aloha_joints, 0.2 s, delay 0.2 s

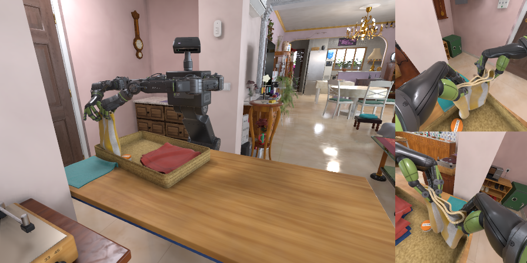R joints 85 66 -85 94 96 -40 27, 572 -269 1039, 5 48 -88, 99 9 11, 4, tips 16 31 124, 20 50 126, 4 50 125, -12 47 122, -28 104 102. L joints 91 4 -91 62 95 -37 39, 587 -180 1069, -17 -53 -83, -88 46 -10, 4, tips 15 -32 126, 22 -52 126, 4 -51 125, -12 -47 122, -28 -49 109. Torso joints 447. Base. Camera 1272 706 1295, -85 -43 -31, -45 89 -1
[1.594, 0.069, -1.581, 1.080, 1.654, -0.645, 0.676, 0.04, 0.015, -0.032, 0.126, 0.022, -0.052, 0.126, 0.004, -0.051, 0.125, -0.012, -0.047, 0.122, -0.028, -0.049, 0.109, 1.475, 1.149, -1.480, 1.633, 1.673, -0.701, 0.469, 0.04, 0.016, 0.031, 0.124, 0.020, 0.050, 0.126, 0.004, 0.050, 0.125, -0.012, 0.047, 0.122, -0.028, 0.104, 0.102, 0.447, 0.000, 0.000, 0.000]

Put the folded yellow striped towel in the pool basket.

[1.626, 0.131, -1.692, 1.281, 1.540, -0.536, 0.882, 0.00, 0.017, -0.056, 0.117, 0.020, -0.040, 0.121, 0.004, -0.046, 0.123, -0.012, -0.047, 0.122, -0.028, -0.049, 0.109, 1.431, 1.253, -1.499, 1.782, 1.598, -0.627, 0.534, 0.00, 0.017, 0.050, 0.118, 0.020, 0.040, 0.121, 0.004, 0.046, 0.123, -0.012, 0.048, 0.122, -0.028, 0.104, 0.103, 0.445, 0.000, 0.000, 0.000]
